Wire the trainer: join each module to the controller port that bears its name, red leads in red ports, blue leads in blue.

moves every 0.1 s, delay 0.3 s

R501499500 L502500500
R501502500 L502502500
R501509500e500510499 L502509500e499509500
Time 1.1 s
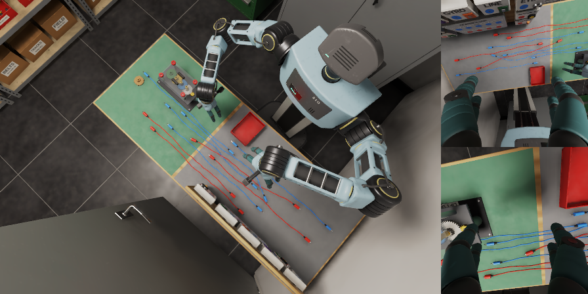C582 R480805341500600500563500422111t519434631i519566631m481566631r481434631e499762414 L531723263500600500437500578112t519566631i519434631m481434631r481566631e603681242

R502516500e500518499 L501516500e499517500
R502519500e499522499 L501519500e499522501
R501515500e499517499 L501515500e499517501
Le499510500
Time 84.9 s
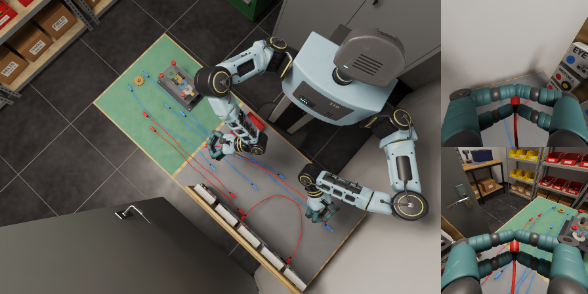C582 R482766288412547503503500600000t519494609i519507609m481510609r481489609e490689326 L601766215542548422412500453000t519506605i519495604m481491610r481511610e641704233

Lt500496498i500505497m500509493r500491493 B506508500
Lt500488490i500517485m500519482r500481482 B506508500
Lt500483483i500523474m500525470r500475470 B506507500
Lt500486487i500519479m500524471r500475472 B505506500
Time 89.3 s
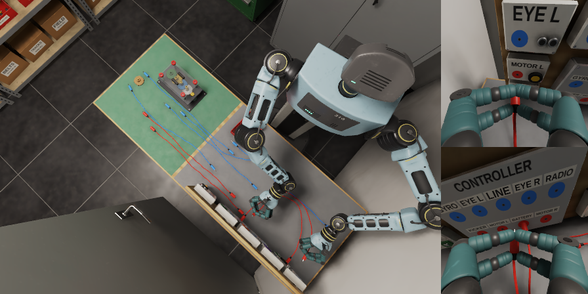C582 R538813214444546431433524571000t519494609i519507609m481510609r481489609e524742294 L588793171448546428419500559000t519505605i519496603m481491610r481511610e673719229

R495507494499498500500e508510504 L494506495t500503503i500495504m500503498r500497498
R496503498e503506503 Li500496503
R497500500 L498500499t500498499i500502498m500508494r500492494
Lt500489491i500515487m500518483r500482484
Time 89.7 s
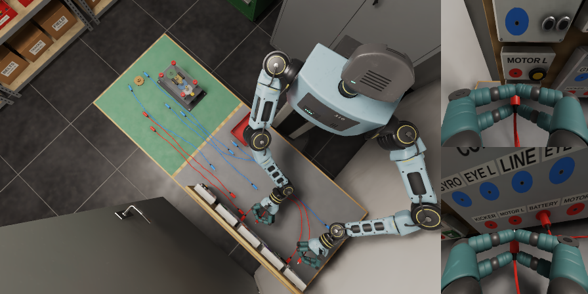C582 R541822206450545426428526564000t519494609i519507609m481510609r481489609e531751296 L585800167440547435426500567000t519507606i519494604m481491610r481511610e670723228

Lt500484483i500522475m500524470r500475471
Lt500487486i500518479m500525470
Lt500490490i500514485m500522475r500477476
R500497502 Lt500493494i500510490m500520480r500480481
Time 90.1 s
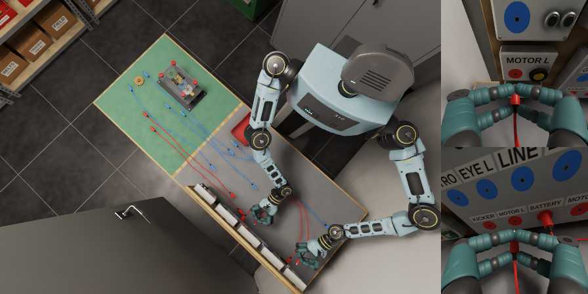C582 R540823205451545425427526563000t519494609i519507609m481510609r481489609e532752297 L584801166440547435427499568000t519506606i519494604m481491610r481511610e668724228

R504487507 Lt500496497i500507494m500517485r500483486
R509474512 Lt500499499i500503498m500513489r500487490
R512462519500501500500 Lt500501501i500499501m500508493r500491494
R511457524501503500500 Lt500503503i500495504m500504497r500496497
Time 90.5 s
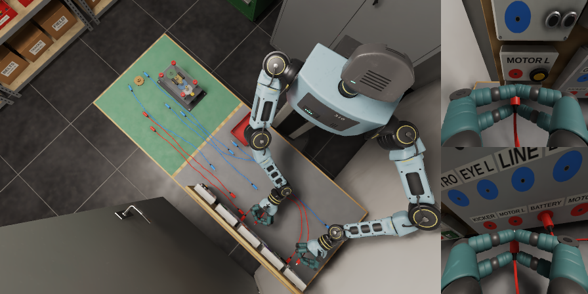C582 R540822205451545425427526563000t519494609i519507609m481510609r481489609e532752297 L584801166440547435426499568000t519505605i519496603m481491610r481511610e668724228

R501467530502508501500 Lm500503498r500497498
R489482533504514502500
R476498536505519503500 Lt500493494i500510492m500514488r500486489
R468508538507522503500 Lt500485487i500520481m500522477r500478478
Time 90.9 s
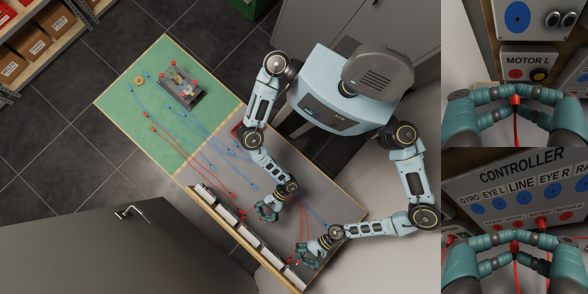C582 R544810211450545426428526565000t519494609i519507609m481510609r481489609e523747296 L584801166440547435427499568000t519508607i519493605m481491610r481511610e668724228

R464513539507523504500 Lt500484483i500522475m500525468r500474469
R463515539507524504500 Lt500488489i500516483m500524473r500476474
R463516540507524504500 Lt500491492i500513488m500521478r500478479
R464516540507525503500 Lt500494494i500509491m500518482r500481483
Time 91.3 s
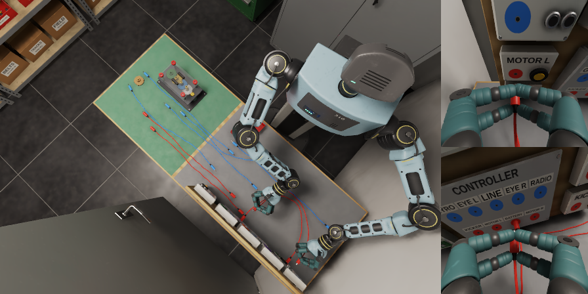C582 R536809223435548441442519579000t519494609i519507609m481510609r481489609e519747298 L584801166440547435426499568000t519505605i519496603m481491610r481511610e668724228

R464516540508525503500 Lt500497497i500505495m500515487r500485488
R464516539508524503500 Lt500499500i500501499m500511492r500489492
R467519536507522503500 Lt500502502i500497502m500506495r500494496
R472523532506519503500i500499499 Lt500503503i500495504m500503498r500497498
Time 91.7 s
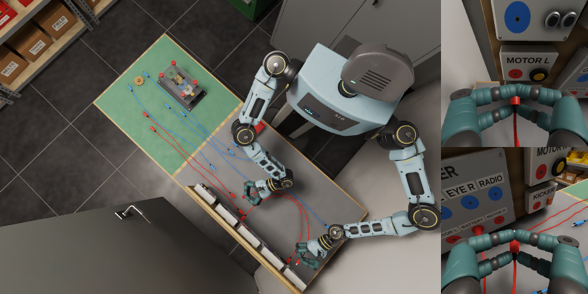C582 R523815237420549465466510593000t519494609i519507609m481510609r481489609e518751301 L584801166440547435426499568000t519505605i519496603m481491610r481511610e668724228

R480530523504514502500
R489535514 Lt500498498i500502498m500508494r500492494
R495534507501503501500i500498499 Lt500489490i500515486m500518483r500482483
R498528504 Lt500483483i500522475m500525470r500475471
